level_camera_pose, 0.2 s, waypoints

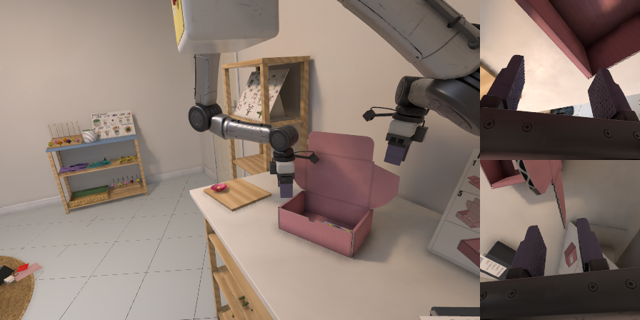R 407 241 668, -13 99 7, 69 4 73, 38. L 125 370 789, 0 100 -1, -6 -1 -100, 75. Base. Camera 1293, -2 31 95, 100 7 0
R602560417487599507569504573038 L531592447500600499494499400075 B500500500

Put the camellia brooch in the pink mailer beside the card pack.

L518593456500600500511500401094
